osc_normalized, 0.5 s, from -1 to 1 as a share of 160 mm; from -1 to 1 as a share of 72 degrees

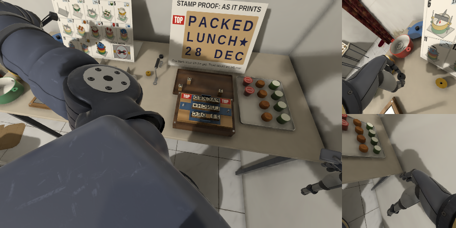R 458 -146 110, 0 0 -100, 100 0 0, 96, tips 15 -12 123, 21 106 124, 4 106 125, -13 107 122, -28 104 102. L -75 909 78, -1 1 -100, 46 -89 -1, 10, tips 15 -30 124, 15 -65 125, 7 -45 62, -10 -43 56, -22 -41 51. Base. Head 56 60. Camera 87 56 548, 28 41 -87, 83 -56 0

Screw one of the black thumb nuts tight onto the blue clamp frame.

[0.000, 0.000, 0.000, 0.000, 0.000, 0.000, -1.00, 0.000, 0.000, 0.000, 0.000, 0.000, 0.000, 0.000, 0.000, 0.000, 0.000, 0.000, 0.000, 0.000, 0.000, 0.000, 0.558, -0.517, 0.193, 0.002, -0.004, -0.400, 1.00, 0.000, 0.000, 0.000, 0.000, 0.000, 0.000, 0.000, 0.000, 0.000, 0.000, 0.000, 0.000, 0.000, 0.000, 0.000, 0.000, 0.000, 0.000, 0.000, 0.000]
